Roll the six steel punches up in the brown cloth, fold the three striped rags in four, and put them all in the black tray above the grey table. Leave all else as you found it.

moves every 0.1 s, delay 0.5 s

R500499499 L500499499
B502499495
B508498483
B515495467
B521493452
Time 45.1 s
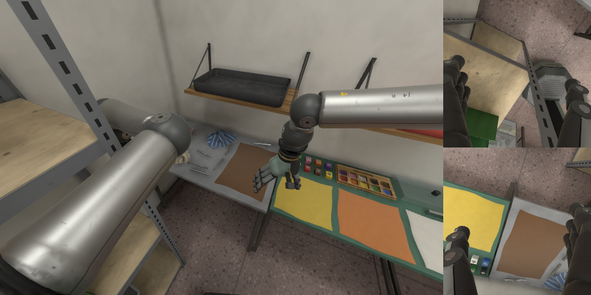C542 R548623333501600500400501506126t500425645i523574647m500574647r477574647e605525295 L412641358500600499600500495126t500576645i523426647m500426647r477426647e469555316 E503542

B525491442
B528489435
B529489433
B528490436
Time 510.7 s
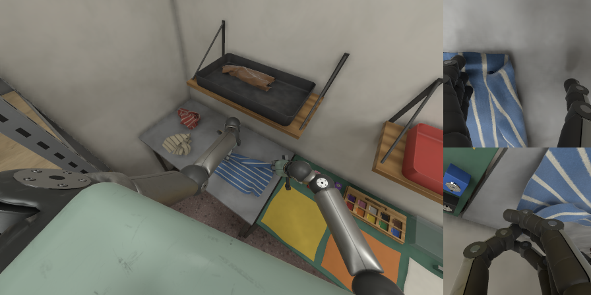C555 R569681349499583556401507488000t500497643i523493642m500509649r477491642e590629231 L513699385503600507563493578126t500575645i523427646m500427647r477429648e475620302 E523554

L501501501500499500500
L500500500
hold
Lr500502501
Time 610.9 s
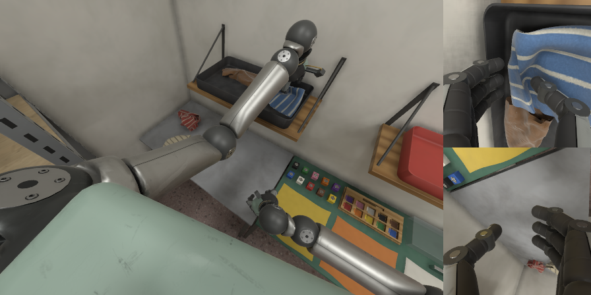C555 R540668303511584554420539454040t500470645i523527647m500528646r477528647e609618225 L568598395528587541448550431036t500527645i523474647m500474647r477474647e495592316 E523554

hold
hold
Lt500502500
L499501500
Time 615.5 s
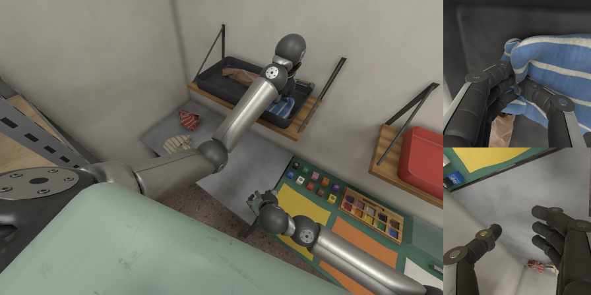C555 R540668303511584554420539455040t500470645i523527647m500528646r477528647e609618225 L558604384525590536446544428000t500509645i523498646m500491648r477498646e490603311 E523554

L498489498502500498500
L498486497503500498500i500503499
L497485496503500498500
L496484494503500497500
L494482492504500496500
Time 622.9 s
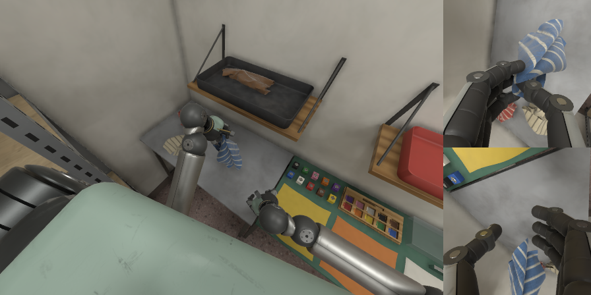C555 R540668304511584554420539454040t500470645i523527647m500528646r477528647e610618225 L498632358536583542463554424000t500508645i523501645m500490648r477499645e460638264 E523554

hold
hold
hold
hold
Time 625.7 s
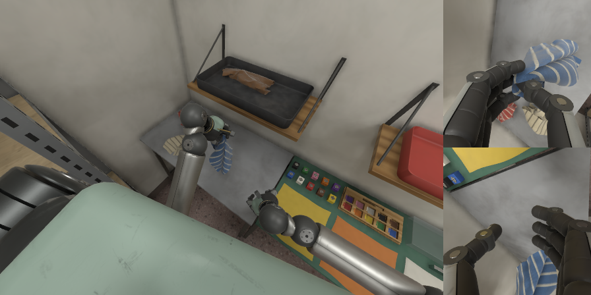C555 R540668304511584554420539454040t500470645i523527647m500528646r477528647e610618225 L498632358536583542463554424000t500508645i523501645m500490648r477499645e460638264 E523554

hold
hold
hold
hold
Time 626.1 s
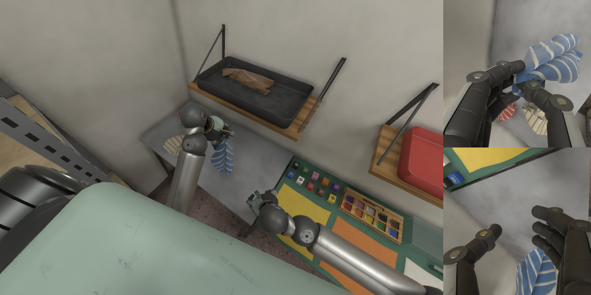C555 R540668304511584554420539454040t500470645i523527647m500528646r477528647e610618225 L498632358536583542463554424000t500508645i523501645m500490648r477499645e460638264 E523554

hold
hold
hold
hold
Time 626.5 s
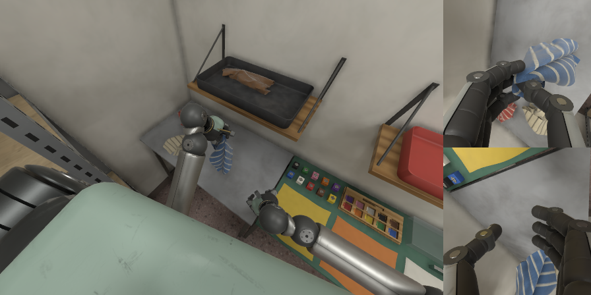C555 R540668304511584554420539454040t500470645i523527647m500528646r477528647e610618225 L498632358536583542463554424000t500508645i523501645m500490648r477499645e460638264 E523554

hold
hold
hold
hold
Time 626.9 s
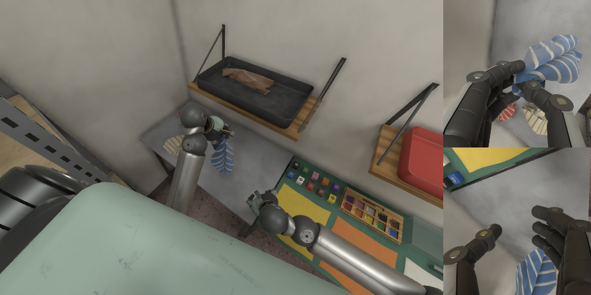C555 R540668304511584554420539454040t500470645i523527647m500528646r477528647e610618225 L498632358536583542463554424000t500508645i523501645m500490648r477499645e460638264 E523554

hold
hold
hold
R494501502502500503500t500498500i500502500m500502500r500502500 L499498500502504502500
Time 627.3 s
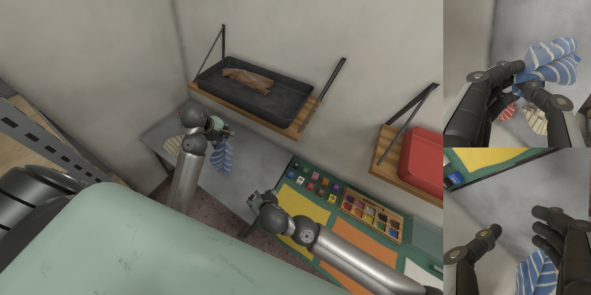C555 R540668304511584554420539454040t500470645i523527647m500528646r477528647e610618225 L498632358536583542463554424000t500508645i523501645m500490648r477499645e460638264 E523554

R489502504503499506500i500503500r500503500 L500496500504509504500
R487502506504498506500m500502500 L500496500504510505500
R487503505504497506500 L500496500504510506500
R488502506504498506500t500499500 L500496500505510506500
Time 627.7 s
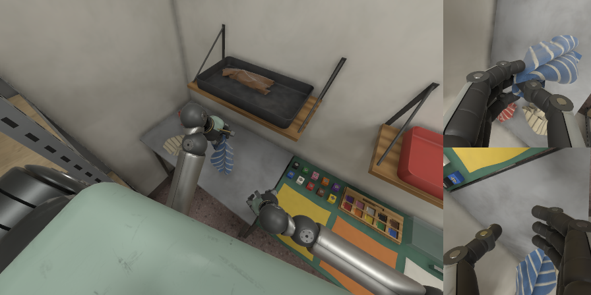C555 R540668304511584554420539454040t500470645i523527647m500528646r477528647e610618225 L498632358536583542463554424000t500508645i523501645m500490648r477499645e460638264 E523554

R487503504504498506500 L500497499505510505500
R486503504504498506500 L499496499504510505500
R487503505504498507500e501494509 L500496500504510505500
R487503505504497507500e500497505 L500497500505510505500
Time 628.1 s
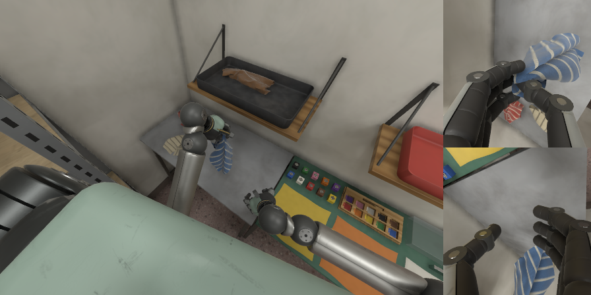C555 R535669306503582558418535455044t500469645i523530647m500530646r477530647e613612233 L499631358535584542451555432000t500508645i523501645m500490648r477500645e460637266 E523554

R487502504504497506500e499498507 L500496499505510505500
R487502505504498506500e498499507 L500496499505509505500
R488503505504498506500 L500496500504509505500
R488503505504498506500 L499496500504510505500
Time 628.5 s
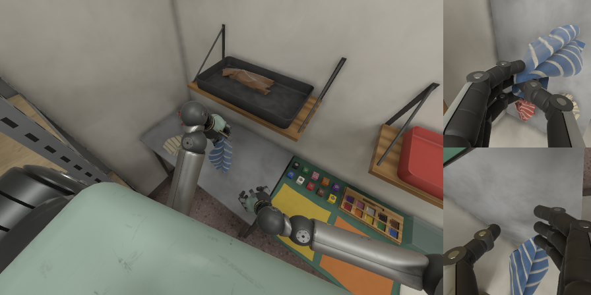C555 R530671309494578562416530454044t500468645i523530647m500530646r477530647e615607241 L499629358535584542437554445000t500508645i523501645m500490648r477500645e461637266 E523554

R487502505504498506500 L500496500505510506500
R487503505504498506500 L500496500505510506500
R488503505504498506500 L500496500504509505500
R488503504504498506500 L500497499504510505500
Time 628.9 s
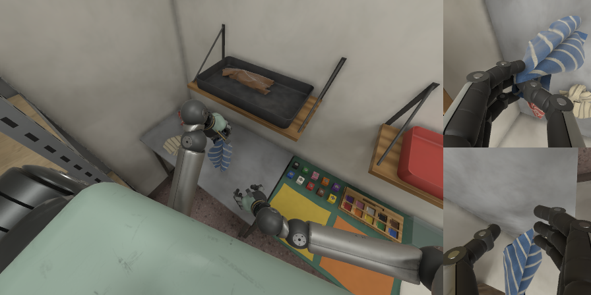C555 R524672311484573566415525453044t500468645i523530647m500530646r477530647e614607244 L499628359534583544425552459000t500508645i523501645m500490648r477500645e462637266 E523554

R487503504504498506500 L500497499505510505500
R487503505504498506500 L500496500505510505500
R487503505504498506500 L500496500505510505500
R488503505504498506500 L500496500505509505500
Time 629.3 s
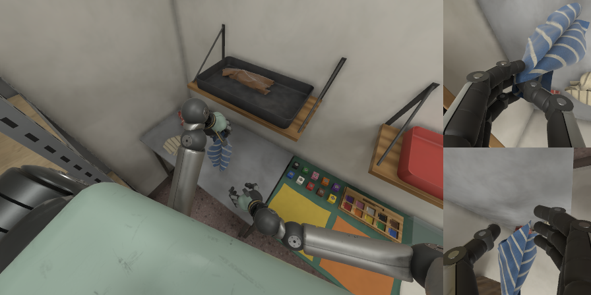C555 R519673314476568570415520452044t500468645i523530647m500530646r477530647e612608245 L499627359534583544416548475000t500508645i523501645m500490648r477500645e463637267 E523554

R488503505504497506500 L500496499504509506500
R487502506504498506500 L500496499504510506500
R487502506504498506500 L500496500505510505500
R488503505504498506500 L500496500505510505500e501499502
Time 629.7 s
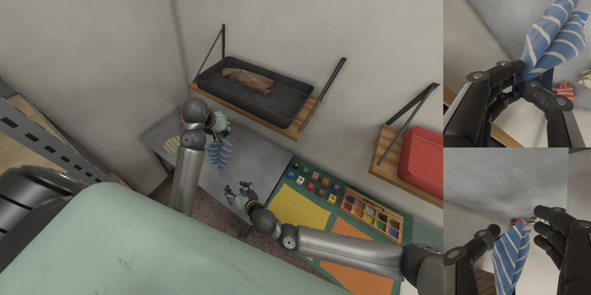C555 R513675317468561572415514450044t500468645i523530647m500530646r477530647e609611245 L500625359534583545410542491000t500508645i523501645m500490648r477500645e464636267 E523554

R489503504503498506500 L500496500504509505500e500499503
R493501502 L499498499502505503500e501500502
R497500501501499501500 L499499499501502501500
hold
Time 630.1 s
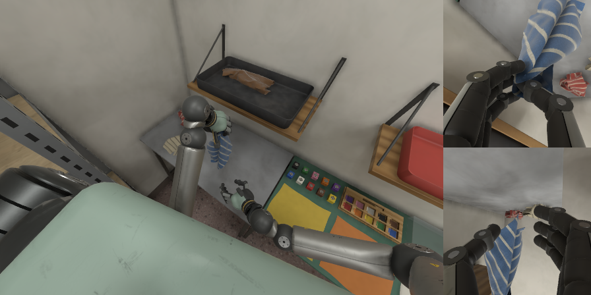C555 R507676319460553575415509448044t500468645i523530647m500530646r477530647e606614245 L500624359533583545406534507000t500507645i523501645m500490648r477500645e465636268 E523554

R500499499
hold
hold
L500499499
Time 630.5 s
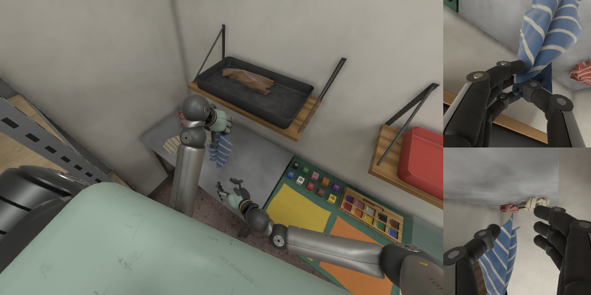C555 R504677321455548575416505446044t500468645i523530647m500530646r477530647e604615246 L500623360533582546406528519000t500507645i523501645m500490648r477500645e465636268 E523554

hold
L500499498
hold
L500500499
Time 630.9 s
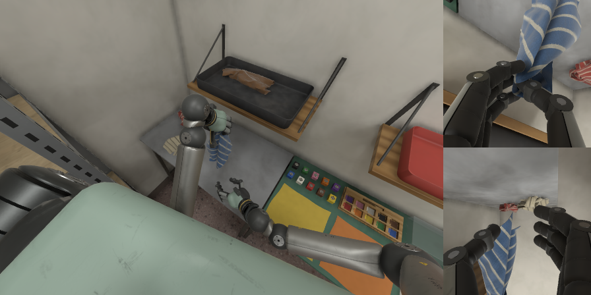C555 R504677321454548575416506446044t500468645i523530647m500530646r477530647e604615246 L500623360534582546406528519000t500507645i523501645m500490648r477500645e465636268 E523554

hold
hold
hold
hold
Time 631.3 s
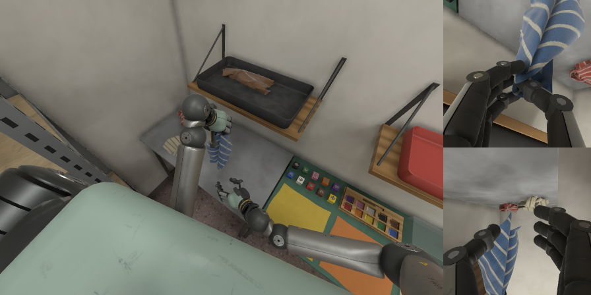C555 R504677321454548575416506446044t500468645i523530647m500530646r477530647e604615246 L500623360533582546406528519000t500507645i523501645m500490648r477500645e465636268 E523554

hold
hold
hold
hold
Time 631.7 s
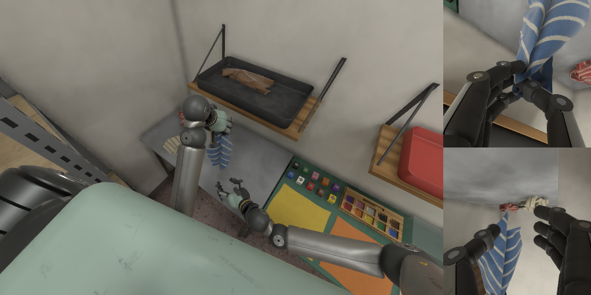C555 R504677321454548575416506446044t500468645i523530647m500530646r477530647e604615246 L500623360533582546406528519000t500507645i523501645m500490648r477500645e465636268 E523554

hold
hold
hold
hold
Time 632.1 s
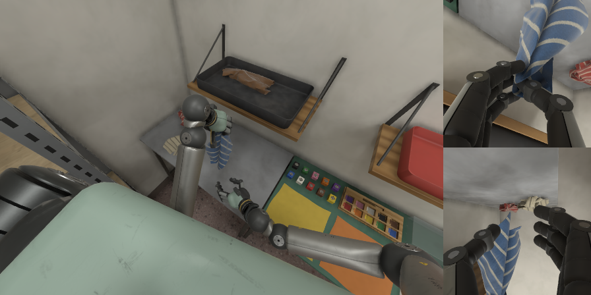C555 R504677321454548575416506446044t500468645i523530647m500530646r477530647e604615246 L500623360533582546406528519000t500507645i523501645m500490648r477500645e465636268 E523554

hold
hold
hold
hold
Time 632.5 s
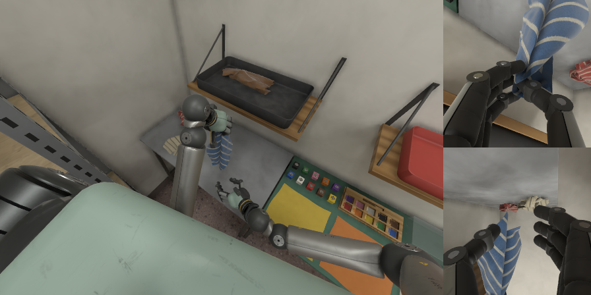C555 R504677321454548575416506446044t500468645i523530647m500530646r477530647e604615246 L500623360534582546406528519000t500507645i523501645m500490648r477500645e465636268 E523554

hold
hold
hold
R500503510501497501500
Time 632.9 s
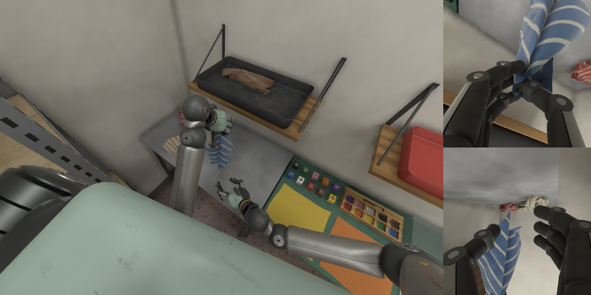C555 R504677321454548575416506446044t500468645i523530647m500530646r477530647e604615246 L500623360534582546406528519000t500507645i523501645m500490648r477500645e465636268 E523554

R500507521501494502500
R500508525501493503500
R499507524501493503500
R497504520501495502500
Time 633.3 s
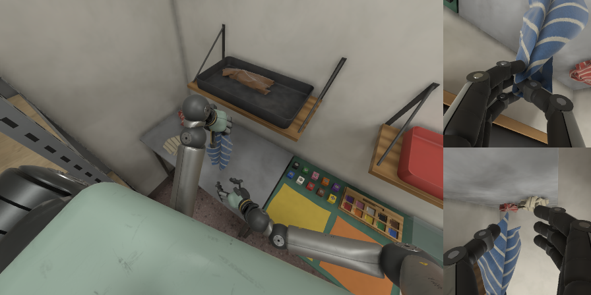C555 R504677321454548575416506446044t500468645i523530647m500530646r477530647e604615246 L500623360534582546406528519000t500507645i523501645m500490648r477500645e465636268 E523554

R495502516500497501500e493495515
R494500512500498500500
R492498510
R492498510
